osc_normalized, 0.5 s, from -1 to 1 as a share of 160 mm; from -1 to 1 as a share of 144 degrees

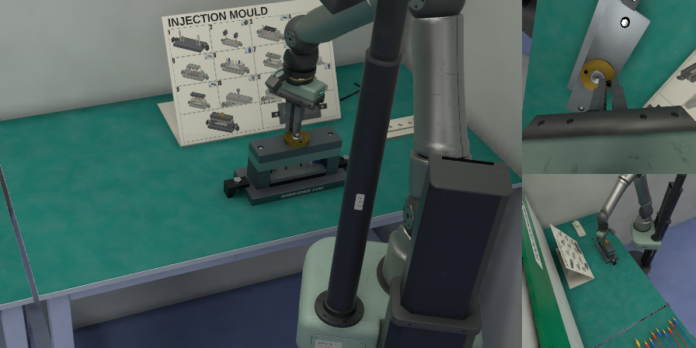R 383 277 139, 0 0 -100, 47 88 0, 8. Base. Camera -1151 245 1173, 79 5 -61, 11 -99 7

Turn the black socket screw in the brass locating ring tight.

[-0.004, 0.002, -0.001, 0.002, 0.001, -0.445, 1.00, 0.000, 0.000, 0.000]
